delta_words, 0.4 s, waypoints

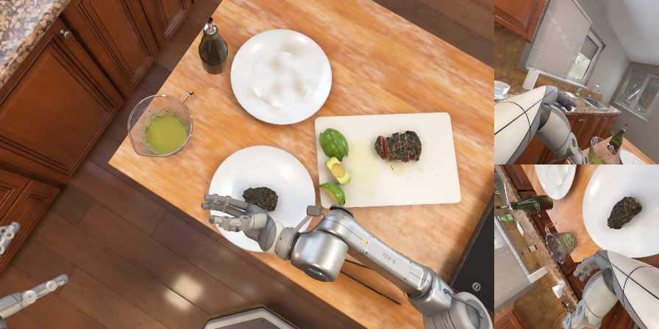R -55 874 78, -94 -30 17, -21 89 40, 75, tips 11 5 134, 26 96 135, 7 97 136, -10 43 72. L -352 778 -11, 60 41 69, 66 24 -71, 104, tips 9 10 133, 25 -112 135, 6 -113 135, -11 -113 131. Camera 1081, 1 98 19, 100 -1 0

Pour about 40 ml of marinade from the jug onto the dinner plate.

R left 16 up 42 away 23 tipnear 49 cw 5 tipleft 33t500500500i500500500m500501499r500501499 L right 0 tipaway 0
